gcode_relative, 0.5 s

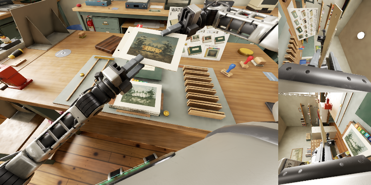R 460 -255 271, -3 98 -21, 22 -19 -96, 3. L 385 -129 227, 36 -89 26, -21 19 96, 30. Base. Head -20 52. Camera 111 -26 433, 58 -21 -79, -34 -94 0

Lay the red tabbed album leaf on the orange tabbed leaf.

T1 G91 G1 X0.0 Y0.0 Z0.0 A0.0 B0.0 C0.0 S0.0
T2 G91 G1 X0.0 Y0.0 Z0.0 A0.0 B0.0 C0.0 S0.0
